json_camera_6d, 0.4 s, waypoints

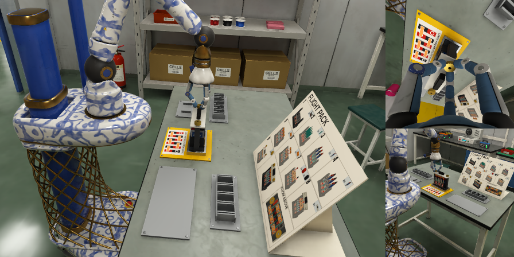R 28 -92 1134, -5 90 44, 99 9 -8, 18, tips 0 -17 146, 14 9 145, -15 9 146. Base. Camera 658, 4 -85 -53
{"arm": {"position": [0.028, -0.092, 1.134], "rotation": [0.115, -0.433, 0.894, 0.992, 0.092, -0.083], "gripper": 0.018, "thumb": [0.000, -0.017, 0.146], "index": [0.014, 0.009, 0.145], "middle": [-0.015, 0.009, 0.146]}, "base": [0.000, 0.000, 0.000]}

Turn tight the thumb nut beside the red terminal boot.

{"arm": {"position": [0.029, -0.092, 1.134], "rotation": [0.871, -0.180, 0.457, 0.489, 0.405, -0.772], "gripper": 0.003, "thumb": [0.000, -0.009, 0.143], "index": [0.005, 0.004, 0.141], "middle": [-0.006, 0.002, 0.141]}, "base": [0.000, 0.000, 0.000]}
